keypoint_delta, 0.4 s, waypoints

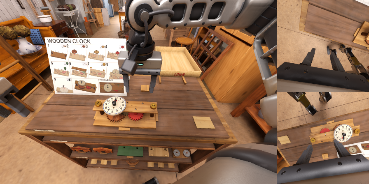R 4 245 262, -1 100 0, -100 -1 4, 70. L -385 278 187, 0 100 0, 100 0 3, 50. Base. Head -23 45. Camera 467, 0 71 71, 100 0 0

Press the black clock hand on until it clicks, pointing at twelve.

R520493495502499501502501501 L500500500499500499499501499 B500500501 E501500
